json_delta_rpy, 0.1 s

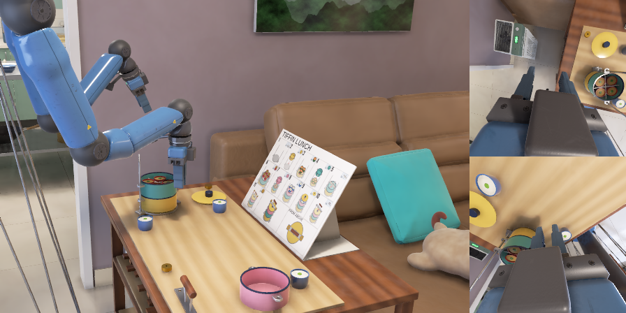R 487 -14 953, 0 1 -100, -55 -83 -1, 18. L 484 381 1108, 41 16 -90, 2 -99 -17, 51. Base. Camera 3 -1484 1539, 39 87 -31, 91 -40 3

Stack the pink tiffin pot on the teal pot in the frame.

{"right": {"position": {"x": 0.8, "y": -23.7, "z": -3.0}, "rotation": {"roll": -0.2, "pitch": 0.1, "yaw": -2.9}}}
